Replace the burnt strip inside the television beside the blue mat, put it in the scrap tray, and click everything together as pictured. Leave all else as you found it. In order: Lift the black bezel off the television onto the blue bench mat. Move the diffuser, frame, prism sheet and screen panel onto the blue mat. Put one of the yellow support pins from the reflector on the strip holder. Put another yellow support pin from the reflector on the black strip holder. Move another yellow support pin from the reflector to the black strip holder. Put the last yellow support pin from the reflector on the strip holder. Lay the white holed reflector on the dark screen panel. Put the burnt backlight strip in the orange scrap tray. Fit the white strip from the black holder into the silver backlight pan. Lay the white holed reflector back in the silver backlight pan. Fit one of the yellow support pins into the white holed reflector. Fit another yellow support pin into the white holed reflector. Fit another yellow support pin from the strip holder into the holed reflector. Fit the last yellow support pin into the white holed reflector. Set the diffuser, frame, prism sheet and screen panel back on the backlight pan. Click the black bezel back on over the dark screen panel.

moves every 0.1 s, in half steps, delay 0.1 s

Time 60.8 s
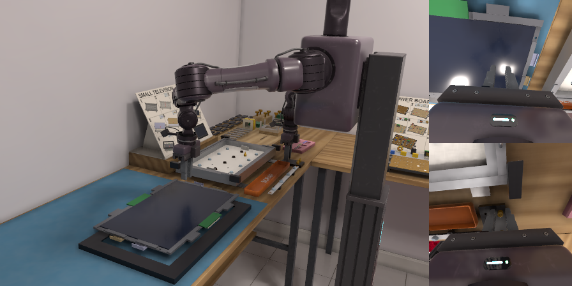C517 R592655700500600500546500589021e648537693 L482638587500600500546500589021e491542519

R502454498
R496432496
R487426493
R465438492
R437462491
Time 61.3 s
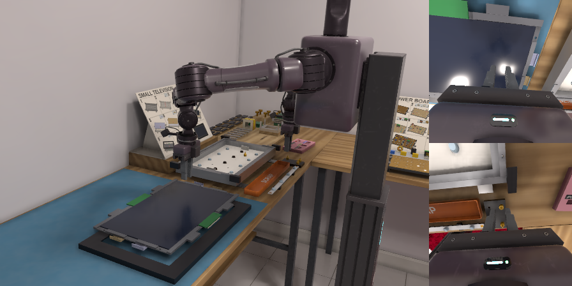C517 R591643700500600500546500589020e653534690 L482638587500600500546500589021e491542519

R416484489
R406494486e409512536
R402498485e403512529
R402496485
R406500482
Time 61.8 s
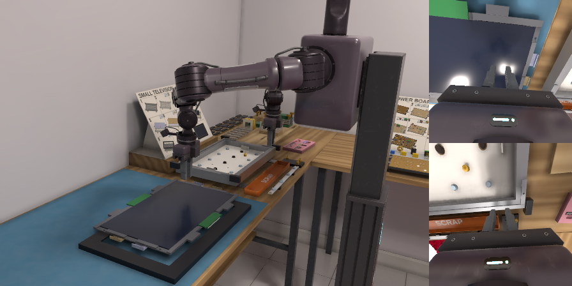C517 R568638697500600500546500589020e635537697 L481638587500600500546500589021e491542519

R402498485
R414510487
R436530489
R461546492
R485552496e463518494
